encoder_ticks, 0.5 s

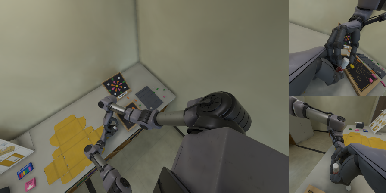R joints 30 -11 55 39 -97 -53, 455 -27 863, -54 18 -82, 31 95 0, 44, tips 15 18 124, 23 77 125, 5 77 125, -11 40 66, -27 38 59. L joints 20 -6 50 67 -70 -31, 452 -24 817, -44 -76 -47, -86 50 0, 11, tips 16 -31 124, 21 -56 126, 5 -58 124, -12 -43 56, -28 -40 51. Torso joints 569. Base. Head -60 65. Camera 190 -53 1660, 21 -37 -90, -87 -50 0
2390,1927,2676,2488,944,1448,44,15,18,124,23,77,125,5,77,125,-11,40,66,-27,38,59,2281,1979,2622,2805,1250,1699,11,16,-31,124,21,-56,126,5,-58,124,-12,-43,56,-28,-40,51,569,0,0,2048,1363,2784

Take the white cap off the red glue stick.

2390,1927,2676,2488,944,1448,28,15,25,124,23,69,125,5,67,125,-11,40,66,-27,38,59,2281,1979,2622,2805,1250,1699,0,23,-74,101,19,-31,114,5,-40,115,-12,-43,56,-27,-40,51,569,0,0,2048,1364,2784
